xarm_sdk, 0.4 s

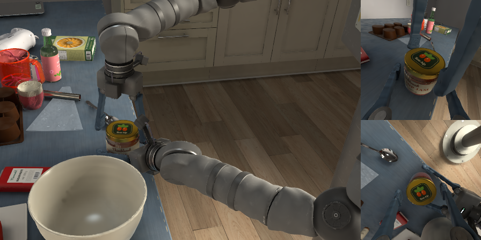R 651 -15 86, 0 0 -100, -93 36 0, 108. L 653 -19 29, 58 -71 -39, -77 -63 0, 112. Camera 550 833 694, -4 -83 -56, -100 2 5
right.set_servo_cartesian([651.2, -15.0, 85.9, 179.9, 0.2, -110.9])
right.set_gripper_position(740)
left.set_servo_cartesian([653.5, -18.6, 29.4, 179.9, -67.2, -50.7])
left.set_gripper_position(768)

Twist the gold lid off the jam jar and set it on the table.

right.set_servo_cartesian([651.1, -14.9, 85.8, 180.0, 0.2, -110.9])
right.set_gripper_position(466)
left.set_servo_cartesian([653.4, -18.7, 29.4, 180.0, -67.2, -50.7])
left.set_gripper_position(494)
